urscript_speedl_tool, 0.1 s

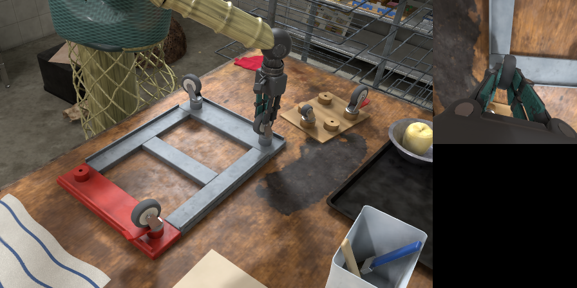R 180 738 1050, 0 100 -1, -62 0 79, 21. Base. Camera 876, 2 63 77, 100 -4 0

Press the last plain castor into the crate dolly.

speedl(in_tool([0.000, 0.000, 0.000, 0.00, 0.00, 0.00]), a=5)
rq_move(128)
set_base([0.000, 0.000, 0.00])
